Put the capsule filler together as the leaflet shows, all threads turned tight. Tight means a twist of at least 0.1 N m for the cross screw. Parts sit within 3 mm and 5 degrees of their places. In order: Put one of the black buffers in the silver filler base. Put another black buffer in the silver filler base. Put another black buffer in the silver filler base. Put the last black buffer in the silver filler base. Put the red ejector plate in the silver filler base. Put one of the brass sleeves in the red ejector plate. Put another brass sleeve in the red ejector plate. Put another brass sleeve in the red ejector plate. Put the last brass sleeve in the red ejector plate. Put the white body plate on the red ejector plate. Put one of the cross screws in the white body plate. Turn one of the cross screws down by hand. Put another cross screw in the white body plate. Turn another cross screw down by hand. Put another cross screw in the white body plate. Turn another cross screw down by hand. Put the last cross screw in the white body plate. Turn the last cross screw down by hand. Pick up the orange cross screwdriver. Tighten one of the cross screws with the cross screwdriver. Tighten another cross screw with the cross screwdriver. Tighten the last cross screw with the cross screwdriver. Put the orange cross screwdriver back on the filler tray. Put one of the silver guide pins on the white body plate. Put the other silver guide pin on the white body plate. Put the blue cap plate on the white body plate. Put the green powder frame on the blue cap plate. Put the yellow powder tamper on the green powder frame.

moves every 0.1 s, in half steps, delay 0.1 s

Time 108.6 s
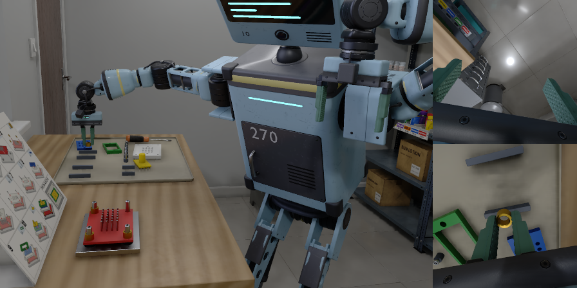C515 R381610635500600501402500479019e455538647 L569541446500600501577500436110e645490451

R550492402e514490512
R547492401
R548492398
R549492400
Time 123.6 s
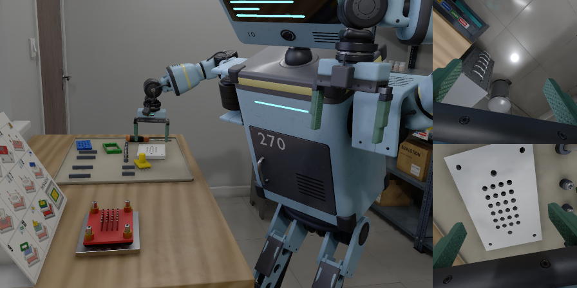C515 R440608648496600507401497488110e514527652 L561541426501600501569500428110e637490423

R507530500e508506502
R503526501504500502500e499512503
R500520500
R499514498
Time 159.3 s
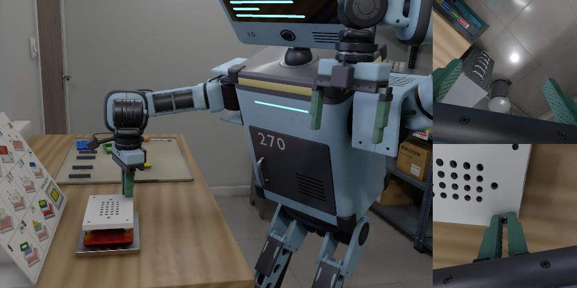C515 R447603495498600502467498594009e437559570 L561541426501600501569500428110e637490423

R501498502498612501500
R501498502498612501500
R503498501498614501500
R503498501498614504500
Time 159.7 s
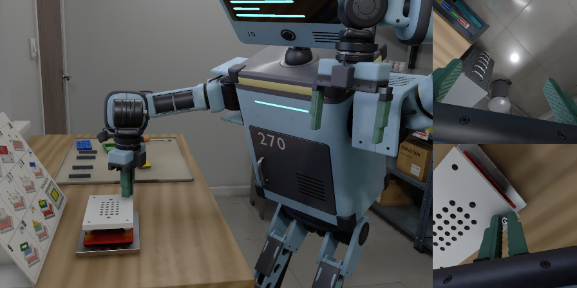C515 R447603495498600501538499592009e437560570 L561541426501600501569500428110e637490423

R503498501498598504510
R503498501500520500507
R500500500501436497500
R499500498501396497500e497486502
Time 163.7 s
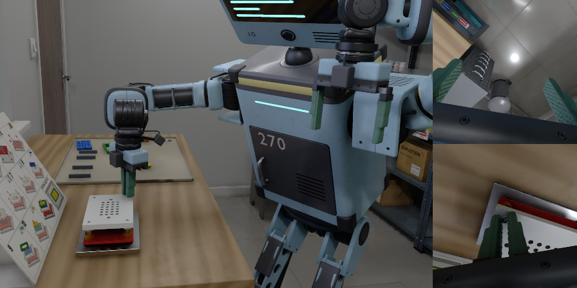C515 R448603495498600502552503414009e436554570 L561541426501600501569500428110e637490423

R498498501497612502500e501498502
R498498501497612502500
R498498501499614503500
R498498501499614503500
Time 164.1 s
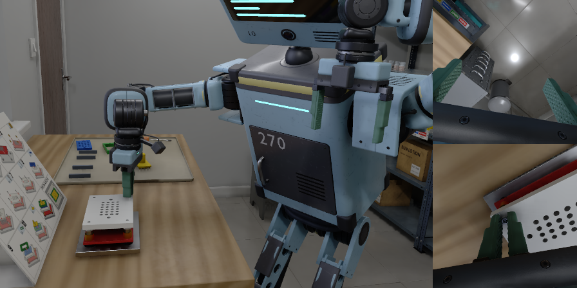C515 R448603495498600501471501404009e436554570 L561541426501600501569500428110e637489423

R499498503498612504500
R499498503498612504500
R499498503498614504500e498500501
R499498503499614503500
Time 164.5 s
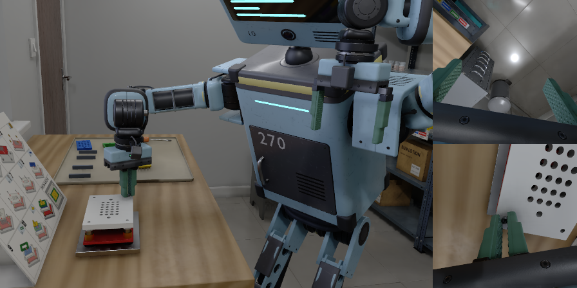C515 R448603495498600501415499448009e437556570 L561541426501600501569500428110e637489423

R500498504498614501500
R500498504498612501500
R500498504499612503500
R502498503499614503500
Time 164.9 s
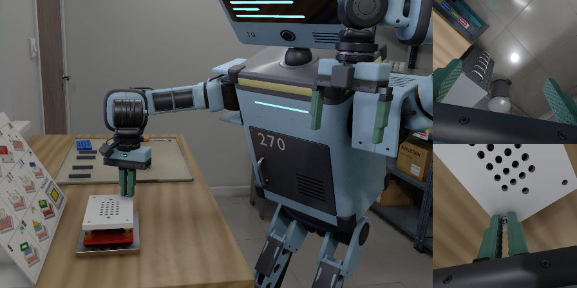C515 R447603495498600501404498529009e437557570 L561541426501600501569500428110e637490423

R502498503499614503500
R502498503499612503500e502502499
R502498503498612501500
R504498502498612501500
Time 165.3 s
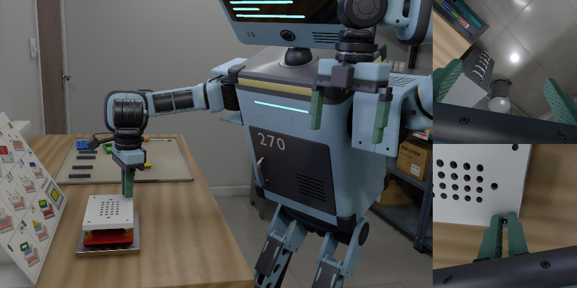C515 R447603495497600501467498594009e437559570 L561541426501600501569500428110e637489423

R504498502498612501500
R503498501498614501500
R503498501498614501500e500504500
R503498501498612501500
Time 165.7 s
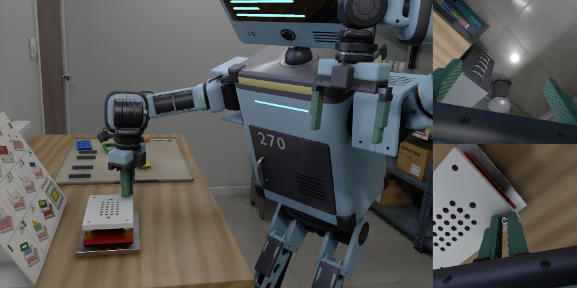C515 R447603495497600501539500592009e437561570 L561541426501600501569500428110e637490423

R503498501497604502511
R503498501498566501500
R502498499500526500500
hold
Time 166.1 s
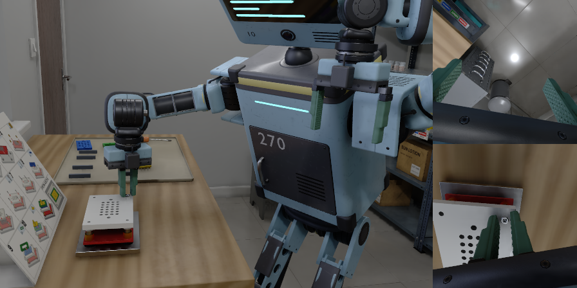C515 R448602495498600501590501544020e438562569 L561541426501600501569500428110e637490423

hold
hold
R497492514500498500500
R493486530500492500500
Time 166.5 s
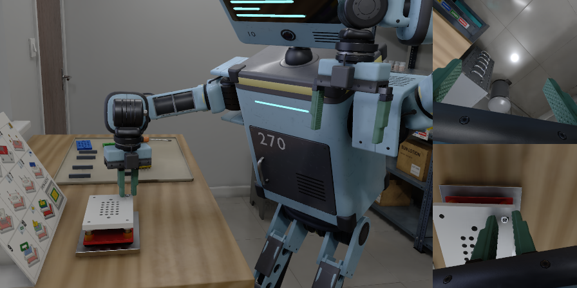C515 R447602495498600502590501544020e438562569 L561541426501600501569500428110e637490423

R488488557500476500500
R483496580500460500500
R479500597500454500500
R477502605500454500500
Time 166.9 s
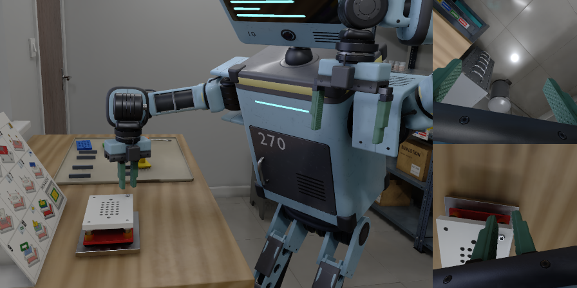C515 R444600509497600501579502562020e439558587 L561541426501600501569500428110e637490422

R477504608500452500500
R475502609502452499500
R475502609502452499500
R478504610500452500500
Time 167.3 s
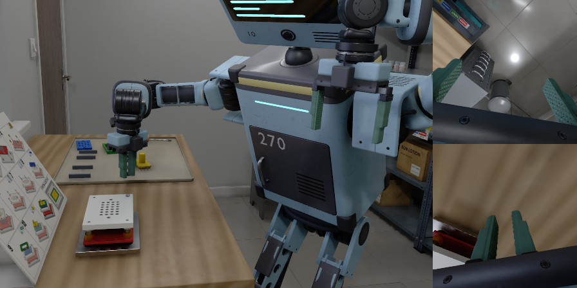C515 R439601532497600500553501585020e447551612 L561541426501600501569500428110e637490422

R478504610500452500500
R475502609502452499500
R475502609502452499500
R477502608499452498500e574450565
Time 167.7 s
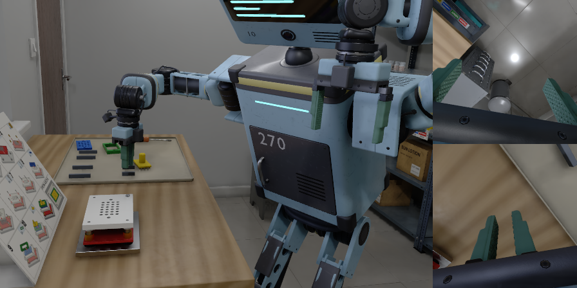C515 R435602553497600500524501597020e458541627 L561541426501600501569500428110e637490422

R475502609500452500500
R475504609500452500500
R478504610502452499500
R475504609502452499503e558472530
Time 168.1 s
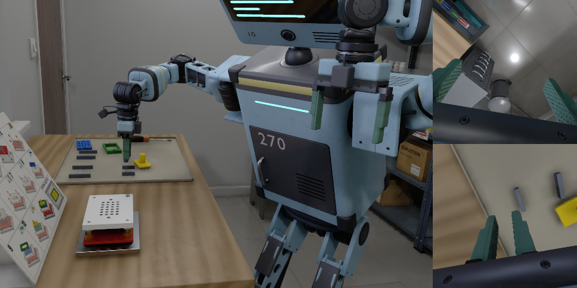C515 R430602577497600499489501599020e474531639 L561541426501600501569500428110e637490422

R475502609500452500500e552482524
R475502609500452500500e545486520
R475504609502452499500e537490515
R477504608502450499500e531494512
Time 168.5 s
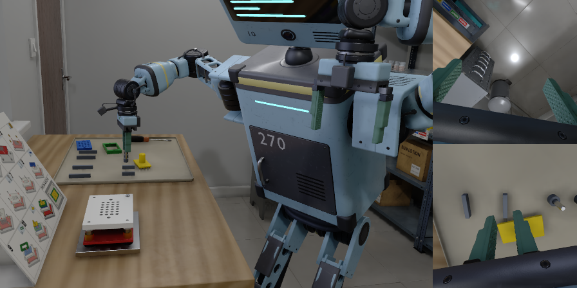C515 R424603603498600499452500588023e487525645 L561541426501600501569500428110e637490423

R477504608500450500500e524500509
R475502609500452500500e516504507
R475504609502452499500e508508505
R475504609503452501500e499510503
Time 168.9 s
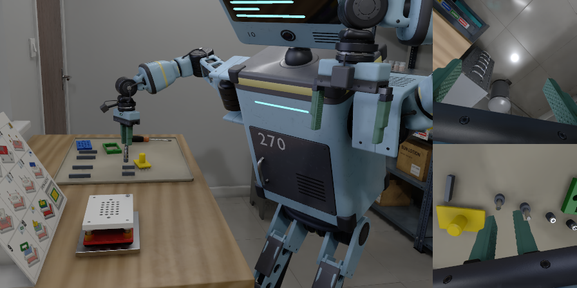C515 R419604627500600498424501565023e490526647 L561541426501600501569500428110e637490423

R475504609503452501500e494516501
R477502608502452499500e487520498
R476502603502454499500e478522495
R478504595502458499500e474522492
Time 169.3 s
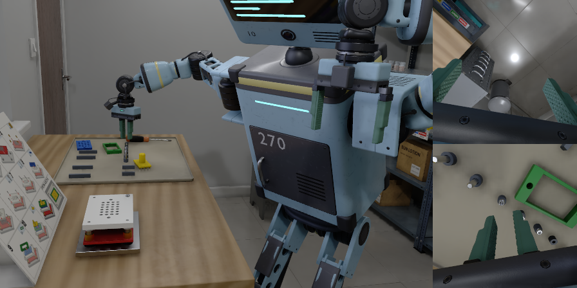C515 R414605650500600499406500535023e488530647 L561541426501600501569500428110e637490422

R483502571500466500500
R490500548500476500500
R496500524
R497500507503496501500
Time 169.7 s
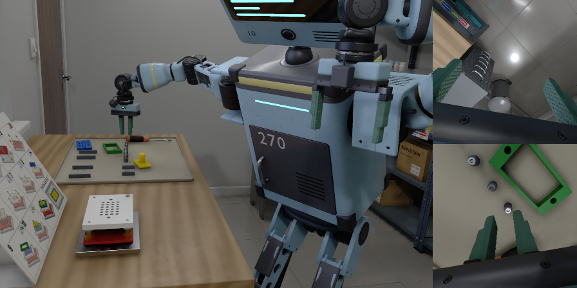C515 R411605664501600499401501514023e483533645 L561541426501600501569500428110e637489423

hold
hold
R500516500
R500534500
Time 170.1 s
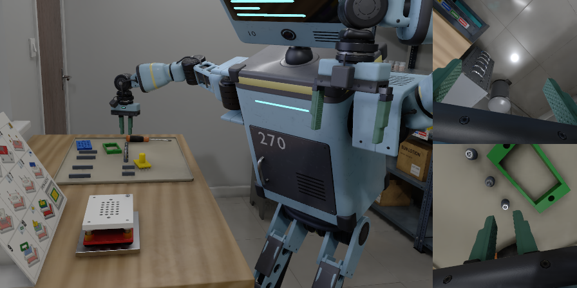C515 R411605664501600500401500513023e483533645 L561541426501600501569500428110e637489423

R500546500
R500548500
R500536500
R500520500
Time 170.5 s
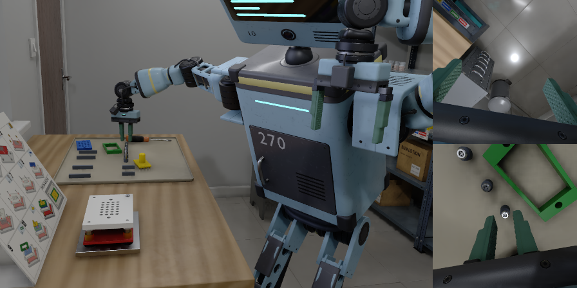C515 R411615664501600500401501513023e481536644 L561541426501600501569500428110e637489423

hold
hold
R500500500500500500477
hold
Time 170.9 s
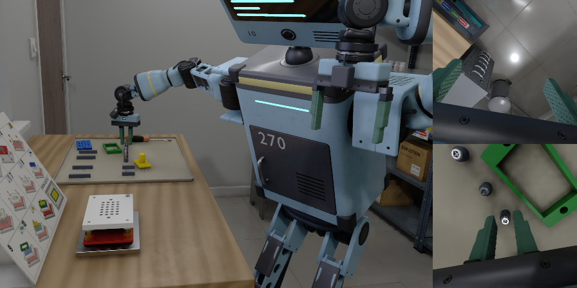C515 R411617664500600500401500514023e481536644 L561541426501600501569500428110e637489423

hold
hold
hold
hold
R500482500
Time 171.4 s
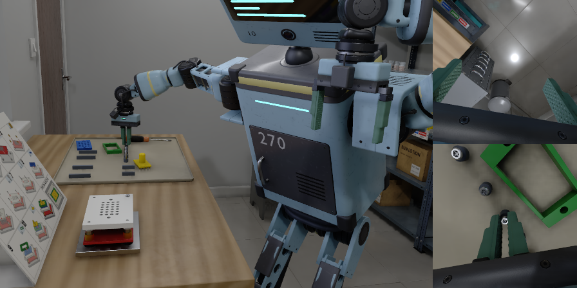C515 R411617664501600500401500514010e481536644 L561541426501600501569500428110e637489423

R498464497
R502442485500496500500e521484508
R504430465500490500500e528480511
R505442436500472500500
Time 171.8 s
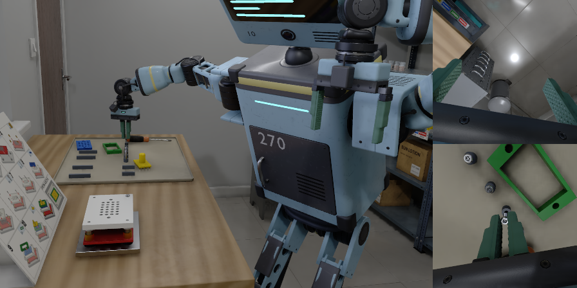C515 R411607662500600501401500511010e483534645 L561541426501600501569500428110e637490423

R509466410499452498500
R511484395499444498500
R511492391497446499500
R511496391497448499500e500502500
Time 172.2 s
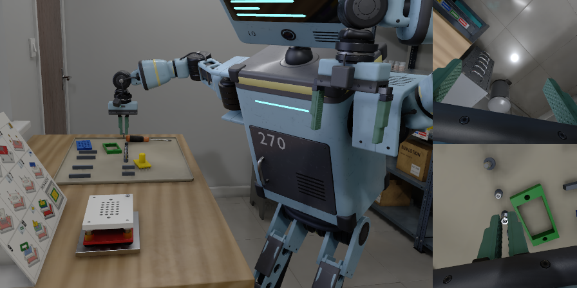C515 R413600640500600501404500473010e488529647 L561541426501600501569500428110e637489423

R512498389499448498500e491506496
R511496388499446498500e484506493
R511496388497446499500e475504490
R510496389497448499500e469510488
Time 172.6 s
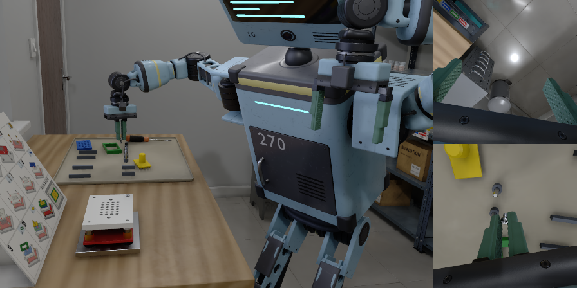C515 R415599616500600500422500438010e485530645 L561541426501600501569500428110e637490423

R511496391500448500500e462514483
R511496391500448500500e457516479
R510496389499448498500e452516475
R510496389497446499500e445522468
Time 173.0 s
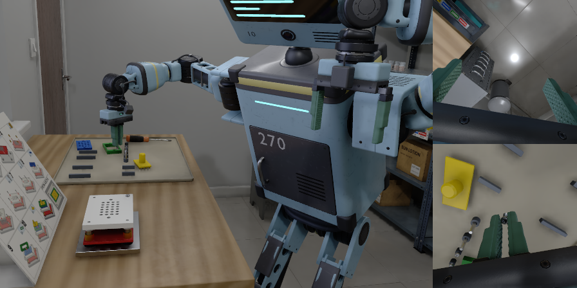C515 R417598592500600500452501412010e476533641 L561541426501600501569500428110e637490423

R512496389499446498500
R511496391500448500500
R510496389500448500500
R510496389498448501500
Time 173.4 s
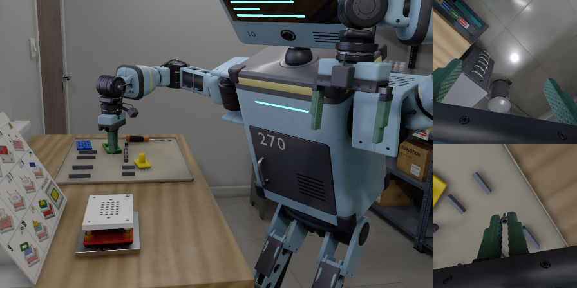C515 R419597571500600501485501401010e466537634 L561541426501600501569500428110e637490423

R512496389497448499500
R512496389499446498500
R510496389500446500500
R510496389498448501500e446526411
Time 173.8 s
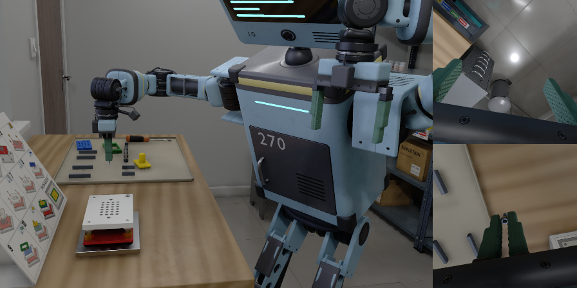C515 R422596547501600500525500403010e452545620 L561541426501600501569500428110e637490423

R510496389498448501500e452518410
R511496391500448500500e457520402
R511496391500448500500e464520398
R510494389498446501500
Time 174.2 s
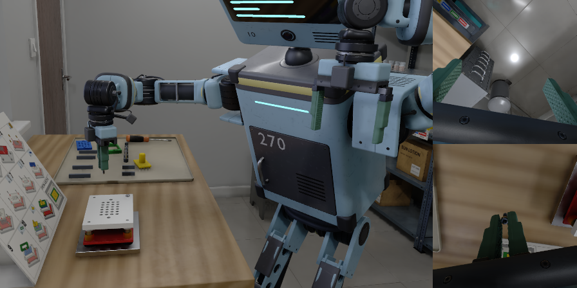C515 R424595520500600500564500423010e440551595 L561541426501600501569500428110e637490423

R510496389498446501500
R511498395500450500500
R510496405500456500500
R507498428500466500500
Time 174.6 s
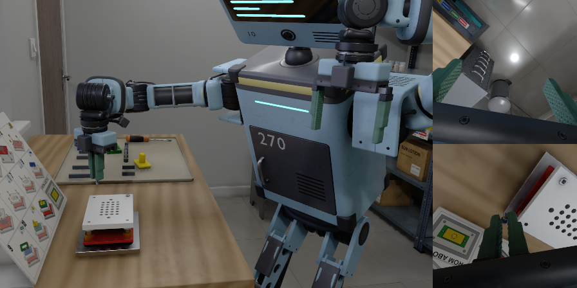C515 R426594500501600500586500449010e436553578 L561541426501600501569500428110e637490423

R503498451498476501500
R502498476
hold
R501500502499500498500
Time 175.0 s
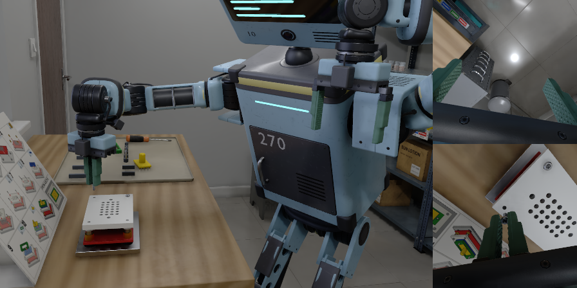C515 R427594491500600500592500462010e436553566 L561541426501600501569500428110e637490423

hold
hold
R498506501500492500500
R498510501500482500500
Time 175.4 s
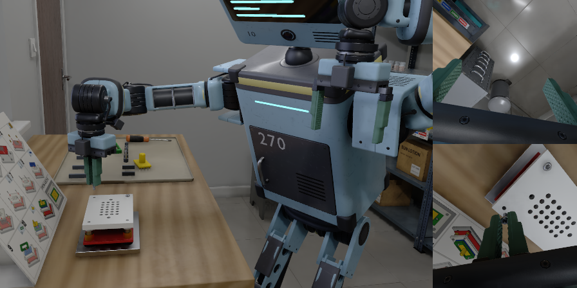C515 R427594491501600500593499462010e436553566 L561541426501600501569500428110e637490423

R499512503500480500500
R499512503500482500500
R500514500500488500500
R500516500
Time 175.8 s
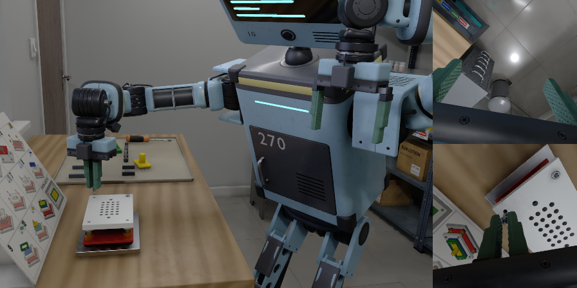C515 R427597491501600500597499476010e436554567 L561541426501600501569500428110e637490423

R500518500
R500518500
R500520500
R500520500
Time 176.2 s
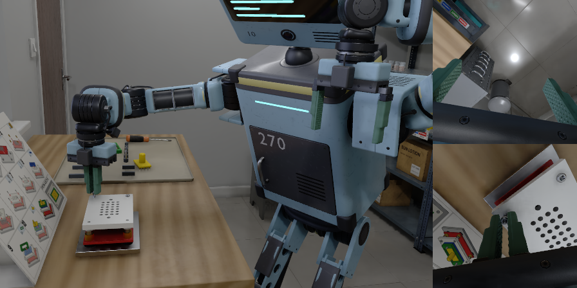C515 R427601491501600500597499476010e436555567 L561541426501600501569500428110e637490423

R500512500
hold
hold
R500504500501546502500
R500504500501592502500
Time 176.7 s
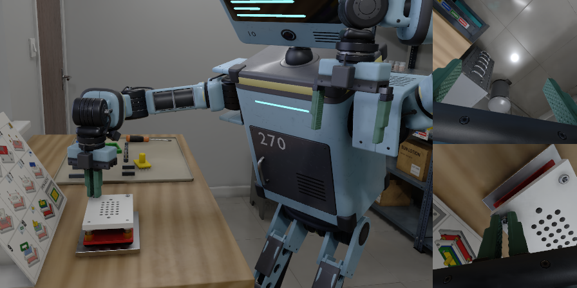C515 R427602491501600500597499476010e437556567 L561541426501600501569500428110e637490423

R500504500500612500500
R498504501502614499500
R498504501502614499500
R498504501501614502500
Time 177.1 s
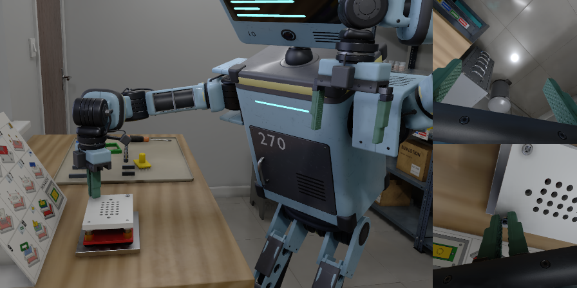C515 R427602491501600500556500417010e437558567 L561541426501600501569500428110e637490423

R498502501501616502500e500502500
R498502501503616501500
R498502501503614501500
R498502501501614502500
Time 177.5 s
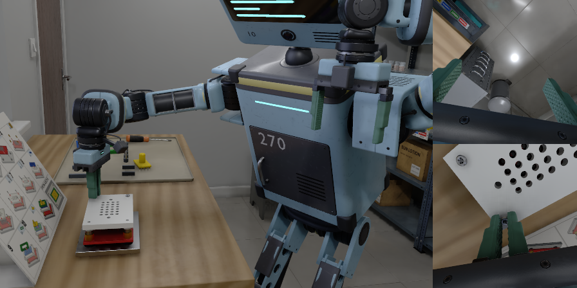C515 R427602491501600500465500406010e437559567 L561541426501600501569500428110e637490423

R498502501501614502500
R498502501500614500500
R498502501500612500500
R498502501503612501500
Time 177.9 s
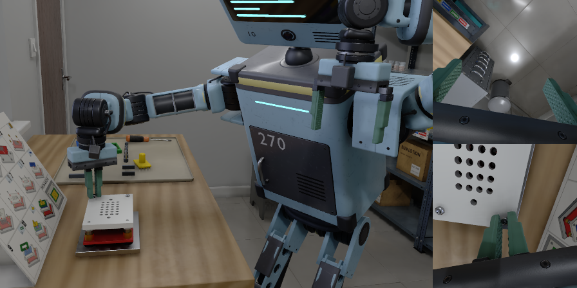C515 R427602491500600500411500454010e437560566 L561541426501600501569500428110e637490423

R498502501503614501500
R498502501503614501500
R498502501501612502500
R499502503501612502500
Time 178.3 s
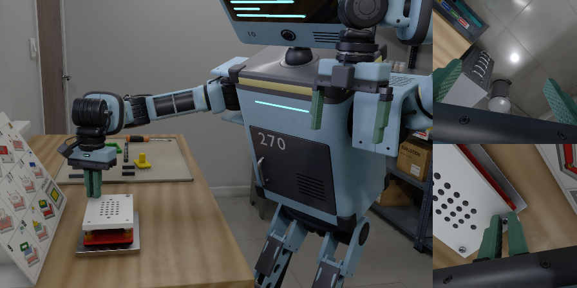C515 R427603491501600500411501545010e438563566 L561541426501600501569500428110e637490423

R499502503501614502500
R499502503503614501500
R500502500502612499500
R500502500501612502500
